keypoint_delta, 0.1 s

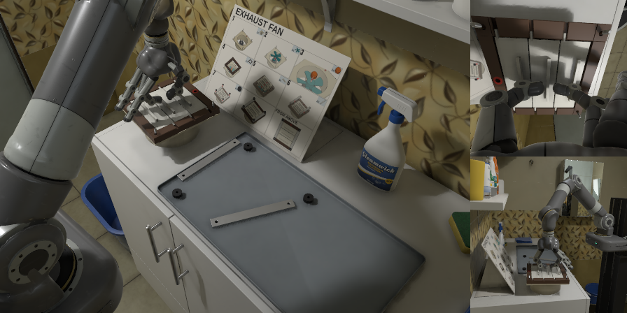R -209 695 916, -3 100 -2, -80 -4 -60, 14, tips 0 -20 158, 30 124 157, 0 18 160, -30 121 160. Camera 809, -1 71 70, 100 2 0

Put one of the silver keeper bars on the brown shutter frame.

R502479478518499517490502504t500490500i500500500m500510500r500503496
